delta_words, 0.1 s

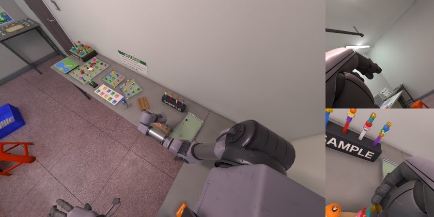R -19 820 361, 0 100 1, 86 0 50, 9, tips 13 34 124, 21 57 125, 5 58 125, -12 43 56, -28 40 51. L -378 599 -125, -77 61 19, 58 79 -19, 96, tips 15 12 123, 26 -105 124, 5 -106 125, -16 -106 122, -40 -102 103. Base. Camera 983, 0 87 50, 100 0 0

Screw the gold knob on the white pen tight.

R near 1 tipaway 0 open 1t500499500i500501500m500500500r500499501l500499501 L right 0 B500500500
